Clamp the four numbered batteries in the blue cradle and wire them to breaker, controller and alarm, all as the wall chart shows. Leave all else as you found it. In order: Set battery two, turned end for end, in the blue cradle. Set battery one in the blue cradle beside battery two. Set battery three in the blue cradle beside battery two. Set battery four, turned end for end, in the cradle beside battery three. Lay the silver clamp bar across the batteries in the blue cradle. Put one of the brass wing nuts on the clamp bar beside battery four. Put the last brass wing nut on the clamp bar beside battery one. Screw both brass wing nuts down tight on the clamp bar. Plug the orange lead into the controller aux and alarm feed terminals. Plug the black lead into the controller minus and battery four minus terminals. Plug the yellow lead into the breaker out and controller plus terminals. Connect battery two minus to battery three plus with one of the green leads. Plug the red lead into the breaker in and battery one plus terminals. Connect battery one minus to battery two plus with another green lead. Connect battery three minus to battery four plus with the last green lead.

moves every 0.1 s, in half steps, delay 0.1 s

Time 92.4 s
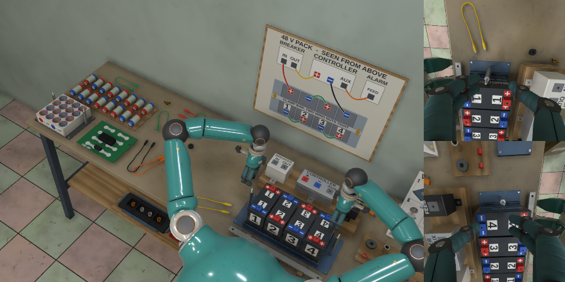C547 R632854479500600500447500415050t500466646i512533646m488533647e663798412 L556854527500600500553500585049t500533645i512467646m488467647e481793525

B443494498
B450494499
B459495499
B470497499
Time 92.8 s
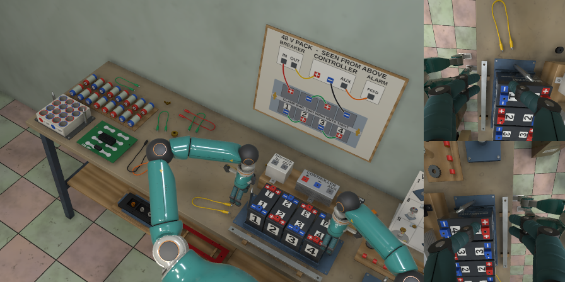C547 R621854456501600500446500416050t500466646i512533646m488533647e652798388 L545854504500600500554500584049t500533645i512467646m488467647e471793502

B483498499
hold
hold
hold
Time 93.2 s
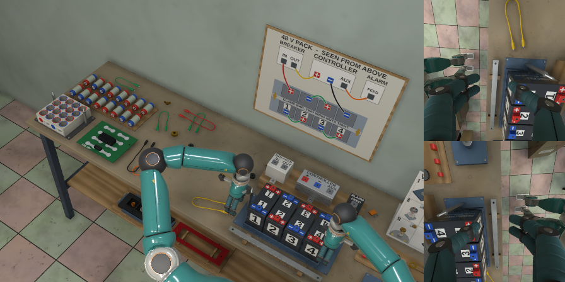C547 R617854447501600500446501416050t500466646i512533646m488533647e648798380 L541854496500600500554500584049t500533645i512467646m488467647e467793494

hold
hold
hold
hold
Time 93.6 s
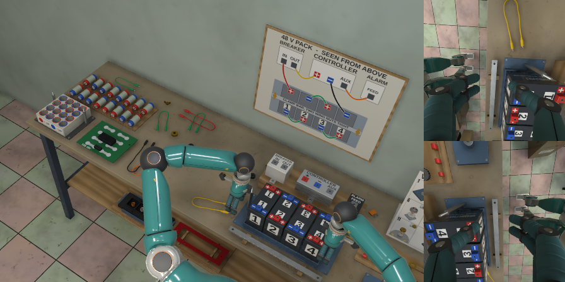C547 R617854448500600500446500416050t500466646i512533646m488533647e648798381 L541854497500600500554500584049t500533645i512467646m488467647e467793495

hold
hold
R500542498 L500540498
R502584498 L500582498
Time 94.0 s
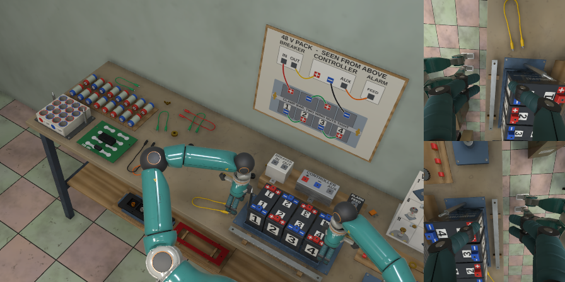C547 R617854448500600500446500416050t500466646i512533646m488533647e648798380 L542854497500600500554500584049t500533645i512467646m488467647e467793495

R506600498 L500598500
R506596500 L502594500
R504598498e510532510 L500596496e512530516
R502590496 L500588496e518528514
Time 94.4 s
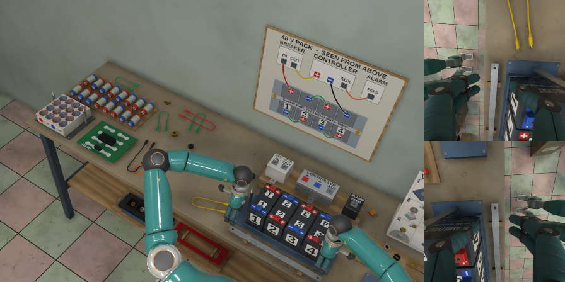C547 R618874448500600500446500416050t500466646i512533646m488533647e651806382 L542873497500600500554500584049t500533645i512467646m488467647e469800498

R502556498 L500554498e510516508
L500518500
hold
hold
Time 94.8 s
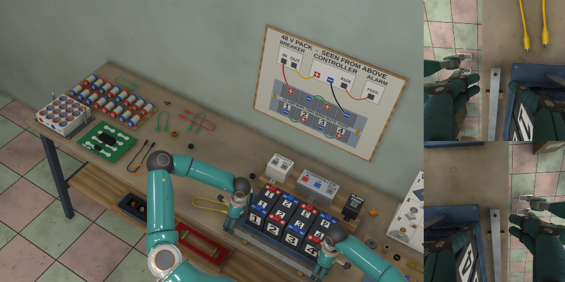C547 R618886447500600500446500416050t500466646i512533646m488533647e652810383 L542886496500600500554500584049t500533645i512467646m488467647e471804500

hold
R500500500
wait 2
R498526500500502500500t500505500i500495500m500495500 L500524500500502500500t500496501i500504501m500505500
R496550500500504500500 L500546502
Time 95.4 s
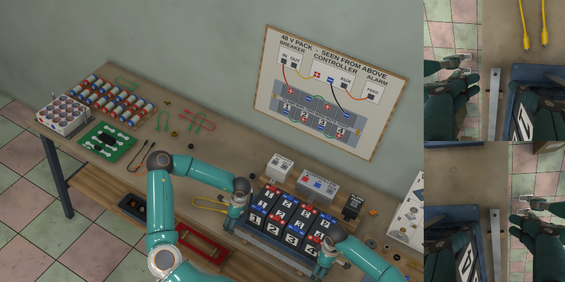C547 R618886447500600500446500416050t500466646i512533646m488533647e652810383 L542886496500600500554500584049t500533645i512467646m488467647e471804500

R496552500t500505500i500495500m500495500 L500546502500502500500t500495500i500504500m500505500
R498536500t500506500i500495500m500495500 L500534502t500494500i500505500m500506500
R500528500t500506500i500495500m500495500 L500528498t500494500i500506500m500506500
R500524500t500506500i500495500m500495500 L500522500t500495500m500506500
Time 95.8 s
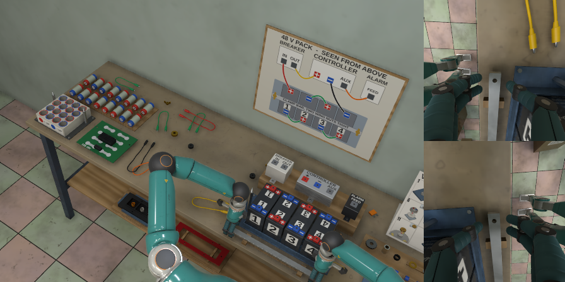C547 R618896447500600500445500417039t500472646i512528647m488528647e653814386 L542895497500600500555500584039t500528646i512471647m488472647e473808502

R500514500t500506500i500495500m500495500 L500512500t500495500i500505500m500506500
R500506500t500506500i500495500m500495500 L500504500t500494500i500505500m500506500
Rt500506500i500495500m500495500 Li500505500m500506500
Rt500506500i500495500m500495500 Lt500495500i500505500m500506500
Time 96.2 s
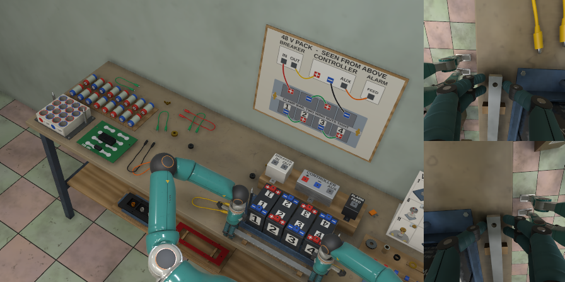C547 R618899447500600500445500417026t500479646i512522646m488522647e653816386 L542898497500600500555500584026t500522646i512477647m488479647e474809502

Rt500506500i500495500m500495500 L500502500t500500499i500505500m500506500
Rt500501500i500498500m500499500 Lt500501500i500505500m500501500
Rt500508496i500494498m500494498 Li500506500
Rt500516492i500488495m500488495 Li500506500
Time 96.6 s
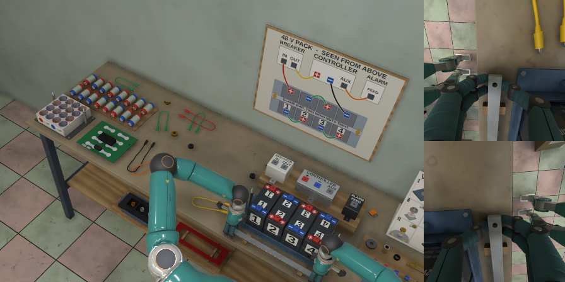C547 R618899447500600500445500417019t500483647i512519647m488519647e653816386 L542898497500600500555500584020t500520646i512483647m488483647e474810502

Rt500522489i500484493m500483493 Lt500492497i500505498m500508497
Lt500483493i500510495m500514495
Ri500484494 Lt500477490i500515493m500518493
hold
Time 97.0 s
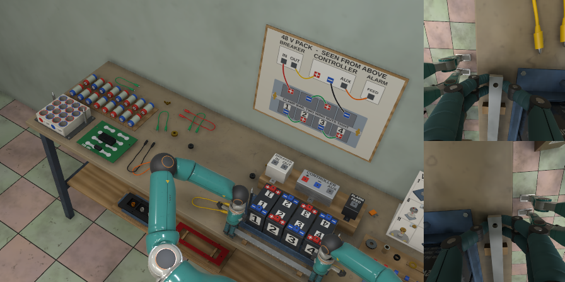C547 R618899447500600500445500417016t500484645i512518646m488518646e653816386 L542898497500600500555500584017t500520645i512485647m488485646e474810502

hold
R500492500 L500490500
R500482500 L500480500
R500464500 L500466500
R500448498e496472490 L500450500
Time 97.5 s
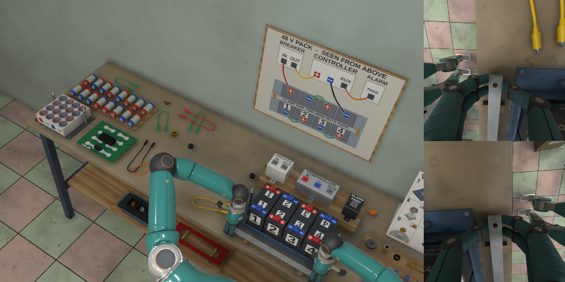C547 R618898447500600500445500417016t500484645i512518646m488518646e653815386 L542896497500600500555500584016t500519645i512485646m488485646e473809502

R500428498e494464484 L500428500e494484492
R500410500e492462482 L500410500e482458482
R500404502e492464484 L500406502
R502408504e490468490 L504408506
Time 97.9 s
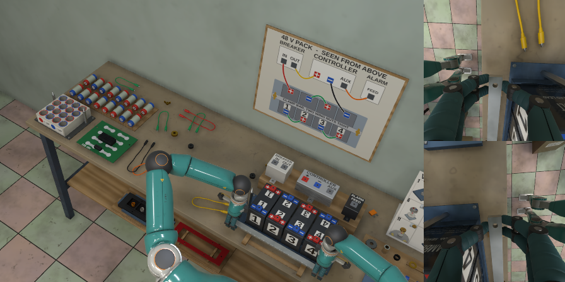C547 R618882447500600500445501417016t500485645i512518646m488518646e652808382 L542881497500600500555500584016t500519645i512485646m488485646e470802499

R514408522e488468498 L514408522
R525418540e484474518 L525418538
R535436555e483484534 L535438555
R543456569500498500500e481492546 L543458569502498500500
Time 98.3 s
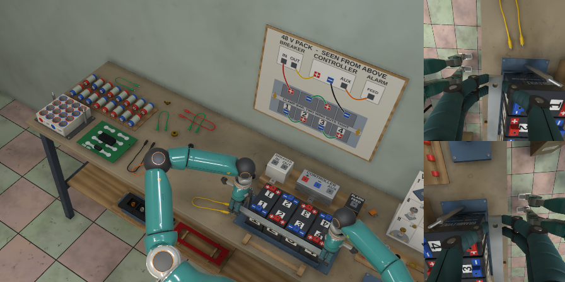C547 R621863452500600500445500417016t500485645i512518646m488518646e649802383 L545861501500600500555500583016t500519645i512485646m488485646e471796497

R549476577 L549476577
R549486579 L549486577
R541500565 L541500565
R531502547 L531502547
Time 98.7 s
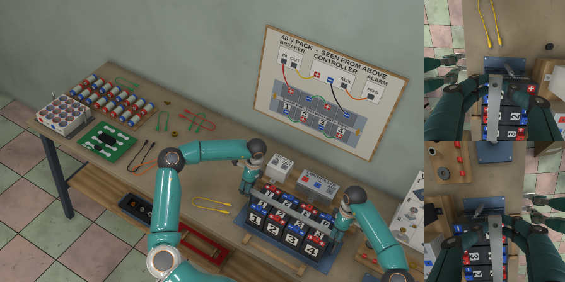C547 R631856468500600500445500416016t500485645i512518646m488518646e644802395 L555855517500600500554500584016t500519645i512485646m488485646e483797497

R516500526502500500500 L514500526
R504500508
L500498500
hold
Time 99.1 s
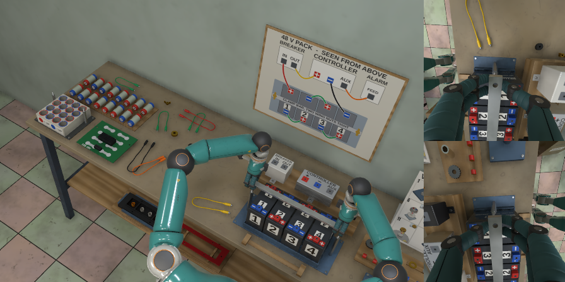C547 R635857475500600500445500416016t500485645i512518646m488518646e642803401 L559855523500600500554500584016t500519645i512485646m488485646e489799498

hold
hold
hold
R502510500 L502512498
R506524502 L504524498
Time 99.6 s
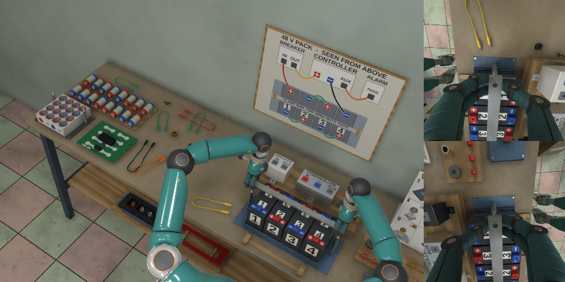C547 R635857475500600500445500416016t500485645i512518646m488518646e642803400 L559855523500600500554500584016t500519645i512485646m488485646e489799498

R506530502500498500500 L504528498
R502526502 L502524500500498500500
R500516500 L500516500
R500504500
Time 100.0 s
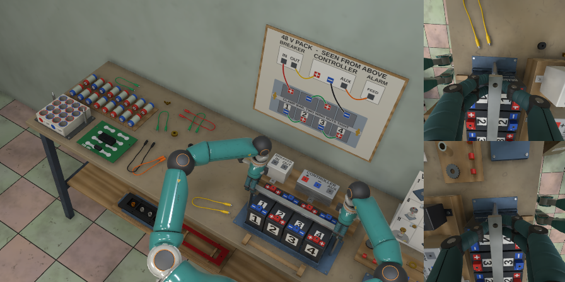C547 R636862475500600500446500416016t500485645i512518646m488518646e643806400 L560860523500600500554500584016t500519645i512485646m488485646e489801499

hold
hold
R500500500
R500504500 L500502500
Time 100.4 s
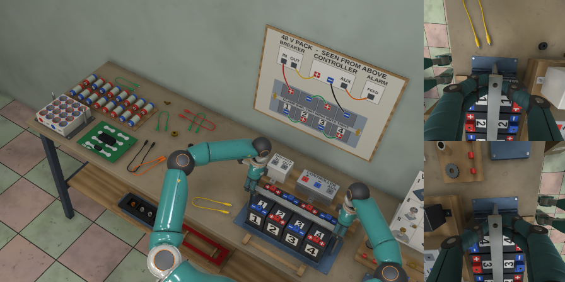C547 R636863475500600500446500416016t500485645i512518646m488518646e643806400 L560861523500600500554500584016t500519645i512485646m488485646e489801499

R500506498 L500506500
R500508498 L500508498
R500510500 L500510498
R500512500 L500510500
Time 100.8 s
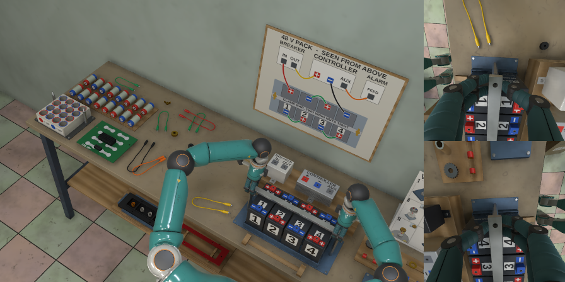C547 R636865475500600500446500416016t500485645i512518646m488518646e644807400 L560863523500600500554500584016t500519645i512485646m488485646e489802499

R500512500t500519491i500483493 L500510500
R500510500 L500510500
R500510500 L498512500
R500510500 L498512500
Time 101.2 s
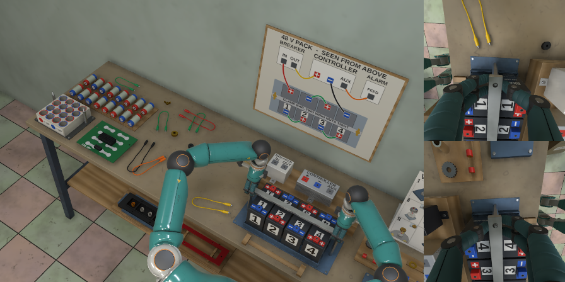C547 R636867475500600500446500416016t500484645i512518646m488518646e644808400 L560865523500600500554500584016t500519645i512485646m488485646e489803500

R500510500 L500510500
R500510500 L500510500
R500510500 L500510500
R500510500 L500510500
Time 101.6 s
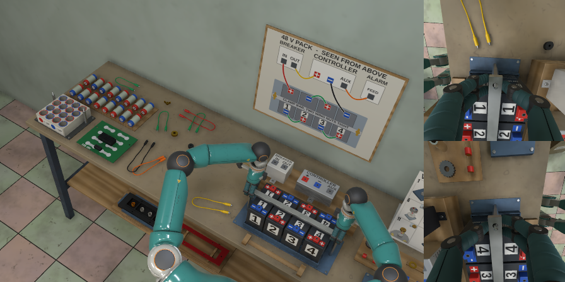C547 R636870475500600500446500416016t500484645i512518646m488518646e644809401 L560868523500600500554500584016t500519645i512485646m488485646e489804500

R500508500 L500508500
R500504498
hold
hold
